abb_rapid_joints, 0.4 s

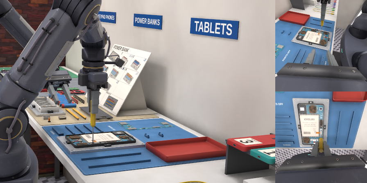R joints -6 29 42 106 -36 71 -122, 359 -20 982, 1 0 -100, 11 -99 1, 15. L joints 9 2 -18 128 36 62 51, 316 186 972, 15 -76 -63, -98 -19 0, 40. Torso joints 470. Base. Camera -86 -1355 1301, 40 90 -18, 92 -40 4
T_ROB_R: MoveAbsJ [-6.0,29.3,42.1,106.0,-35.6,71.4,-122.3], vmax, fine, tool0;
T_ROB_R: g_MoveTo 14.9;
T_ROB_L: MoveAbsJ [9.0,1.6,-18.3,128.1,36.0,62.2,51.1], vmax, fine, tool0;
T_ROB_L: g_MoveTo 39.6;
Set_torso [470.4];
Set_base [0.0,0.0,0.0];

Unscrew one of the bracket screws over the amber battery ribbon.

T_ROB_R: MoveAbsJ [0.2,32.3,50.9,105.8,-39.4,74.3,-161.3], vmax, fine, tool0;
T_ROB_R: g_MoveTo 0.0;
T_ROB_L: MoveAbsJ [9.1,1.5,-18.3,128.2,36.0,62.2,51.1], vmax, fine, tool0;
Set_base [-0.1,0.1,0.0];
